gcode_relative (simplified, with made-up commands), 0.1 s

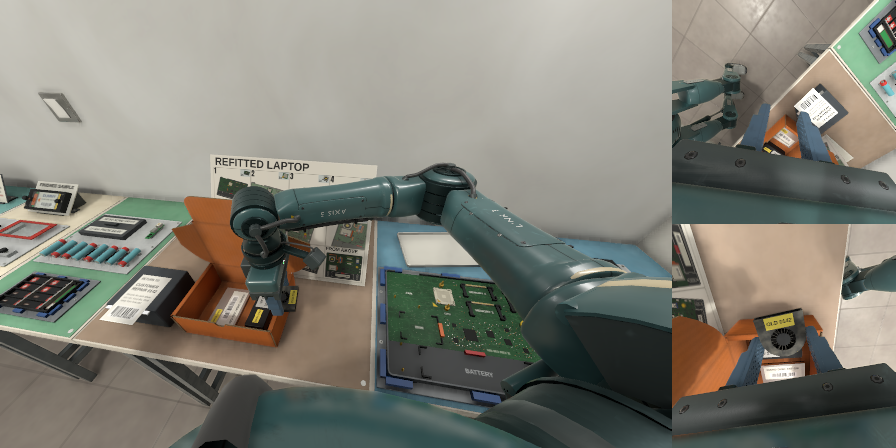R 386 -11 119, -1 -1 -100, -94 34 0, 52. L 401 358 290, 1 0 -100, 100 2 1, 34. Base. Head -20 40. Camera 109 -29 521, 72 -26 -64, -34 -94 0

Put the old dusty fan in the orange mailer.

T1 G91 G1 X12.0 Y20.2 Z-1.6 A-0.1 B0.2 C-1.3 S47.6
